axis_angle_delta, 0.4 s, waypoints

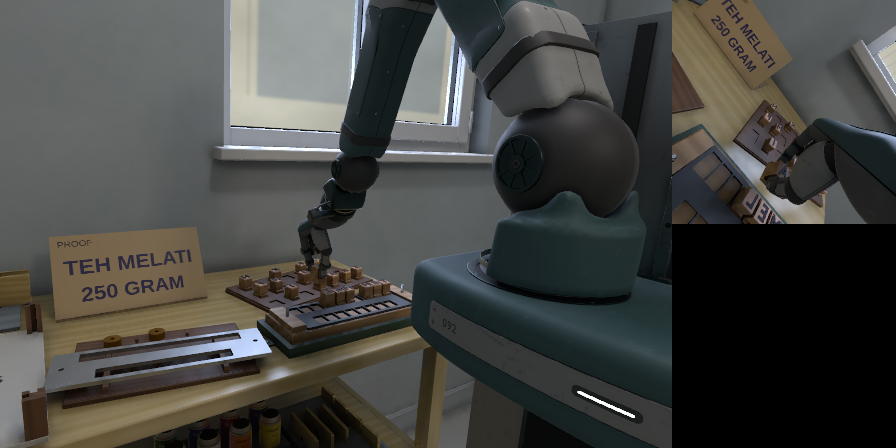R -6 -489 104, -15 -2 -99, 6 -100 1, 9, tips 15 29 124, 16 62 125, 7 45 62. Base. Camera 448 212 365, -56 -80 -20, -82 57 5

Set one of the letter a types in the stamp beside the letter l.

position: 0.2 0.0 0.0; rotation: 0.01 1.00 -0.02 0.3; gripper: 0.0; thumb: 0.1 0.9 -0.2; index: 0.1 -0.8 -0.2; middle: 0.0 0.0 0.0
base: 4.3 0.0 0.0
